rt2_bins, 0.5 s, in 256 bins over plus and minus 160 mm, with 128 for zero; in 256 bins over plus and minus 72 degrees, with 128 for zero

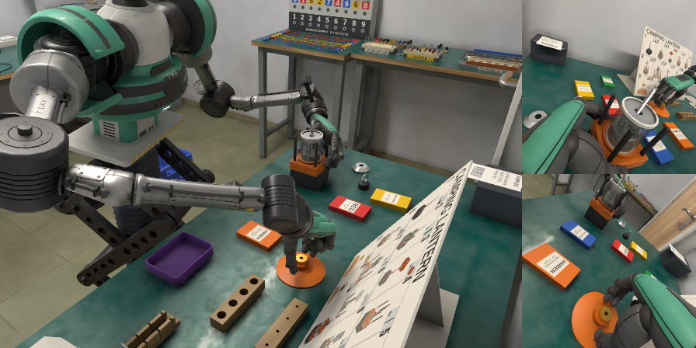R 500 -234 34, 1 0 -100, 28 96 0, 43, tips 15 17 124, 24 76 125, 6 76 125, -10 40 66, -21 39 59. L 446 103 60, -23 -82 -53, -96 28 0, 70, tips 15 -5 125, 23 -90 127, 6 -90 125, -10 -43 56, -22 -42 51. Base. Camera 615 -797 561, -28 81 -52, 95 32 -1

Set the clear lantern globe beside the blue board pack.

0 118 180 173 128 128 128 74 128 118 128 128 138 128 128 138 128 128 128 128 128 128 128 128 128 128 128 128 128 107 128 128 128 128 128 128 128 128 128 128 128 128 128 128 128 128 128 128
